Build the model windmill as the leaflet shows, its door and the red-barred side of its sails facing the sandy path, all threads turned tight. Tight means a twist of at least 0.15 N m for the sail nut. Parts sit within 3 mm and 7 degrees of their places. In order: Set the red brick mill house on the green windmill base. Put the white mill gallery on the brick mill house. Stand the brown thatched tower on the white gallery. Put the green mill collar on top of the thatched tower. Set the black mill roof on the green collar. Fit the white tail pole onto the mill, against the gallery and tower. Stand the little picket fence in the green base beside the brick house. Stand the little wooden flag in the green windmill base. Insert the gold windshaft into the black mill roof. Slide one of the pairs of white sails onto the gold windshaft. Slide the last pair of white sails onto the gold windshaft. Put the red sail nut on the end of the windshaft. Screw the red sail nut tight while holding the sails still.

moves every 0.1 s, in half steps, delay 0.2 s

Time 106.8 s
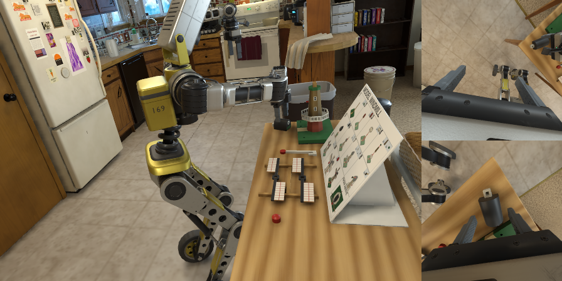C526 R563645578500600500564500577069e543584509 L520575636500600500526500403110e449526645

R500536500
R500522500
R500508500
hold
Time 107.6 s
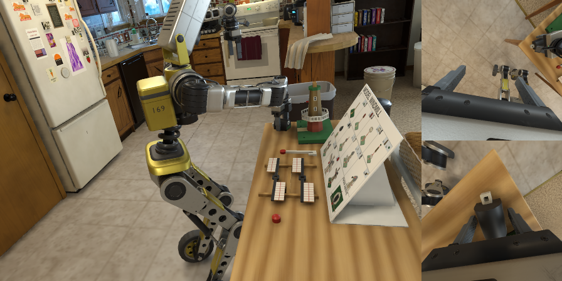C526 R563655578499600500564500577069e541589510 L520575636500600500526500403110e449526645

R500500500
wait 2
R502480500500502500500
R502460498500506500500
R504454496500518500500
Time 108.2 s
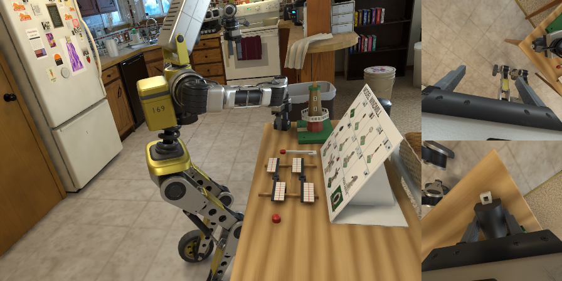C526 R563655578499600500564500577049e541589510 L520575636500600500526500403110e449526645

R508460494500528500500
R510464494500532500500
R510464494500534500500
R510462492498536500500
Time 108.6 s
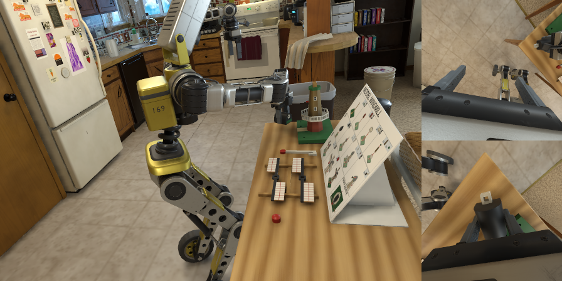C526 R564647577500600500573500568049e543585509 L520575636500600500526500403110e449526645

R510462492500538500500
R508462494500538500500
R510462494500536500500
R510462492500536500500
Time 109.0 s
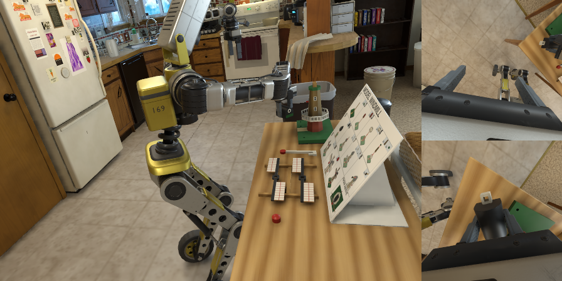C526 R566638576500600500590500543049e544581507 L520575636500600500526500403110e449526645

R510464492500536500500
R510462492500536500500
R510462492498536500500
R510462494500536500500
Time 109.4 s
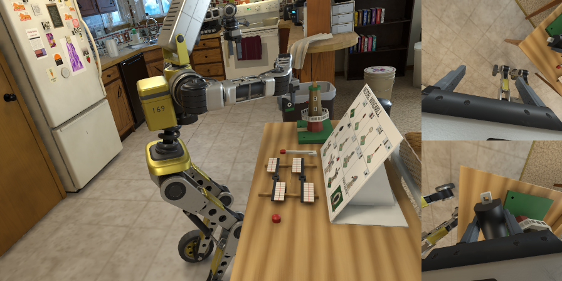C526 R568629574500600500599500517049e545577506 L520575636500600500526500403110e449526645

R510464494500536500500
R510464492500536500500
R510462492500536500500
R510462492500536500500
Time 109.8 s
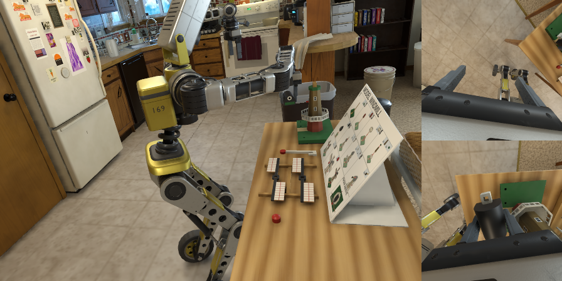C526 R570621573500600500599500489049e546573505 L520575636500600500526500403110e449526645

R510462494500536500500
R510464492500536500500
R510462492500536500500
R510462492500536500500
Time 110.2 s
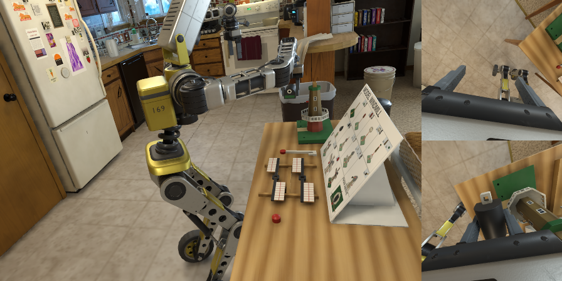C526 R572613571500600500592500462049e546569504 L520575636500600500526500403110e449526645

R510462494500536500500
R510462494498536500500
R510464492498536500500
R508464492500536500500
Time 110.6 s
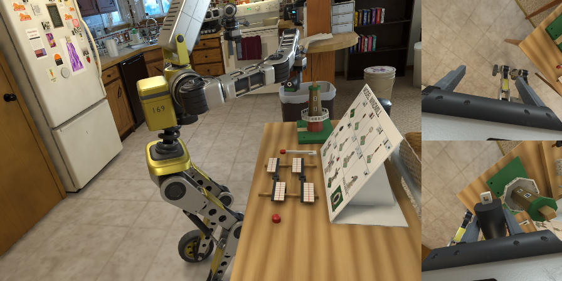C526 R574606569500600501581501441049e546564504 L520575636500600500526500403110e449526645

R508462492500536500500
R510462494500536500500
R512466494500536500500
R516470490500536498500
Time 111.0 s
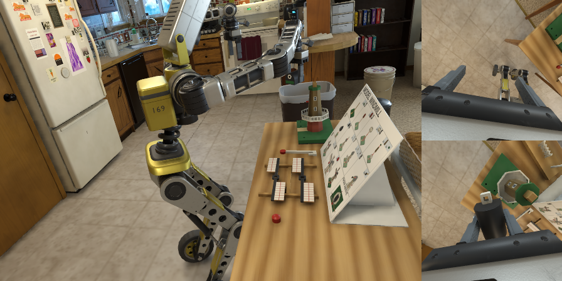C526 R576598567500600500561500421049e545560505 L520575636500600500526500403110e449526645

R520478484500536498500
R524486480500536500500
R528494478500538500500
R530500478500536500500
